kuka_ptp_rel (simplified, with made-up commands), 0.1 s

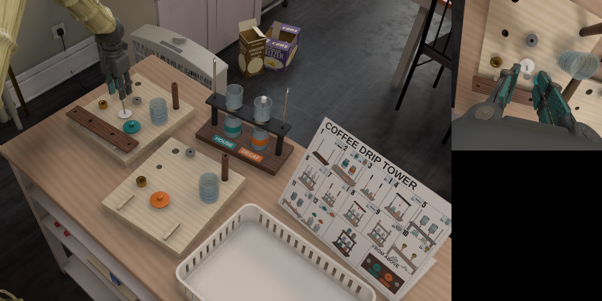R joints 124 -11 2 88 8 -35 18, 823 -97 1014, 0 0 -100, -24 -97 0, 34. Torso joints 816. Base. Camera -210 -840 2089, 63 22 -75, 35 -94 2

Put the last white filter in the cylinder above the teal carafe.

PTP_REL {A1 -0.45, A2 -0.01, A3 -0.05, A4 -0.25, A5 -0.01, A6 0.19, A7 0.01}
